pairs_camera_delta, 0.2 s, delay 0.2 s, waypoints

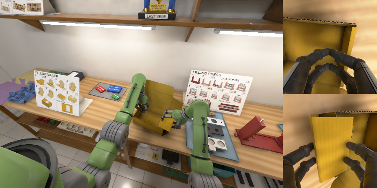R 183 181 710, -37 45 81, -78 -62 0, 63, tips 18 -38 147, 18 42 146, -18 38 147, -18 -38 147. L 9 114 767, 10 77 64, -91 -19 37, 0, tips 18 4 144, 18 -5 147, -18 -6 147, -18 3 145. Base. Camera 683, 0 -75 -66

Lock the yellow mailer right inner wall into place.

R: position x=+5 y=+2 z=+0 rotation rx=+2.7 ry=-5.2 rz=+5.5 grip=-7 thumb thumb_x=+0 thumb_y=-1 thumb_z=+0 index index_x=+0 index_y=-8 index_z=+1 middle middle_x=+0 middle_y=+0 middle_z=+0 ring ring_x=+0 ring_y=+0 ring_z=+0 | L: position x=-5 y=-14 z=-7 rotation rx=-0.2 ry=-0.2 rz=+0.0 grip=+1 thumb thumb_x=+0 thumb_y=+15 thumb_z=+0 index index_x=+0 index_y=-9 index_z=-2 middle middle_x=+0 middle_y=-9 middle_z=-3 ring ring_x=+0 ring_y=+11 ring_z=-1 | base forward=+0 left=+0 turn_left=+0.0
